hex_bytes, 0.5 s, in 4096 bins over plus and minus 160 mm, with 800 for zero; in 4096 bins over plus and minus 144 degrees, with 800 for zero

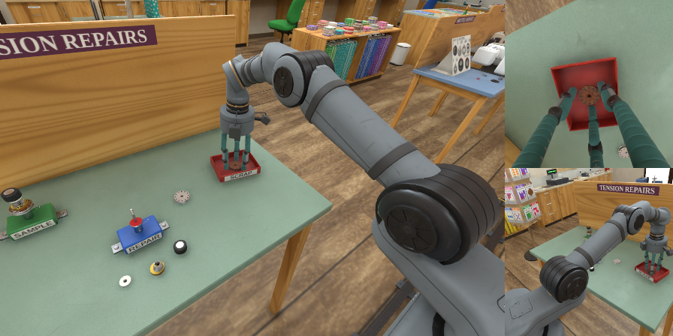R -20 521 630, 0 100 0, 84 0 -54, 51. Base. Camera 1400, 5 65 76, 100 -7 0

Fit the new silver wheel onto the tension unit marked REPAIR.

7E87F86C98057FF80092B800800800
